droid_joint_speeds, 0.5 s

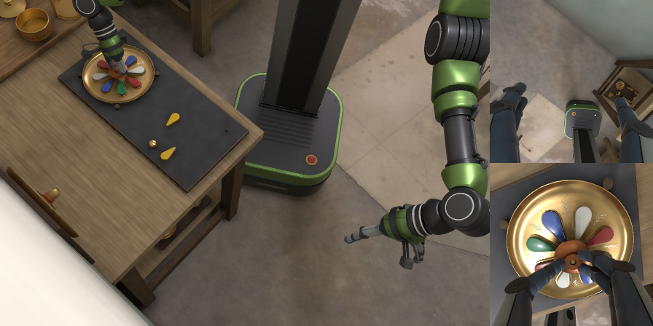R joints 70 10 58 33 -87 56, 265 -562 62, -4 -2 -100, -69 -72 4, 17, tips 0 -17 143, 12 18 145, -12 16 146. L joints 7 39 52 41 -91 81, 712 219 292, 9 0 -100, 0 -100 0, 126, tips 0 75 145, 12 -74 147, -12 -74 147. Torso joints 829. Base. Camera 1035 -88 1264, -42 -2 -91, -21 98 7

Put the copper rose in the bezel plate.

[0.00, 0.03, -0.09, 0.00, 0.05, -0.03, 0.99, 0.000, 0.000, 0.000, 0.000, 0.000, 0.000, 0.000, 0.000, 0.000, 0.00, 0.00, 0.00, 0.00, 0.00, 0.00, 0.00, 0.000, 0.000, 0.000, 0.000, 0.000, 0.000, 0.000, 0.000, 0.000, 0.000, 0.000, 0.000, 0.000]
